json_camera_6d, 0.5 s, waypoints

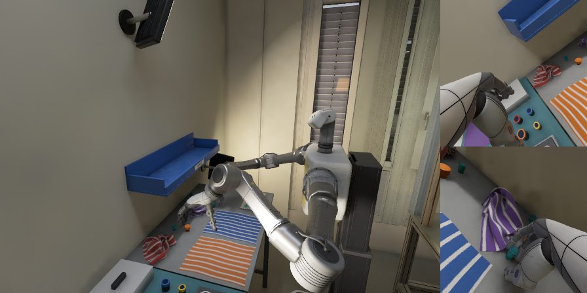R -21 376 1601, 1 96 28, -98 -4 18, 25, tips 16 33 133, 32 80 136, 5 68 132, -11 72 132. L -75 281 894, 1 96 28, 95 8 -32, 104, tips 9 10 133, 25 -112 135, 7 -113 135, -11 -113 131. Base. Camera 831, -1 -96 -28
{"right": {"position": [-0.021, 0.376, 1.601], "rotation": [-0.184, 0.274, -0.944, -0.983, -0.040, 0.180], "gripper": 0.025, "thumb": [0.016, 0.033, 0.133], "index": [0.032, 0.080, 0.136], "middle": [0.005, 0.068, 0.132], "ring": [-0.011, 0.072, 0.132]}, "left": {"position": [-0.075, 0.281, 0.894], "rotation": [0.324, -0.266, 0.908, 0.946, 0.078, -0.315], "gripper": 0.104, "thumb": [0.009, 0.010, 0.133], "index": [0.025, -0.112, 0.135], "middle": [0.007, -0.113, 0.135], "ring": [-0.011, -0.113, 0.131]}, "base": [0.000, 0.000, 0.000]}

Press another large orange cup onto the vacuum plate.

{"right": {"position": [-0.021, 0.376, 1.601], "rotation": [-0.184, 0.274, -0.944, -0.983, -0.040, 0.180], "gripper": 0.034, "thumb": [0.015, 0.027, 0.134], "index": [0.020, 0.068, 0.133], "middle": [0.008, 0.086, 0.137], "ring": [-0.011, 0.075, 0.132]}, "left": {"position": [-0.075, 0.282, 0.894], "rotation": [0.325, -0.264, 0.908, 0.946, 0.078, -0.315], "gripper": 0.104, "thumb": [0.009, 0.010, 0.133], "index": [0.025, -0.112, 0.135], "middle": [0.007, -0.113, 0.135], "ring": [-0.011, -0.113, 0.131]}, "base": [0.000, 0.000, 0.000]}
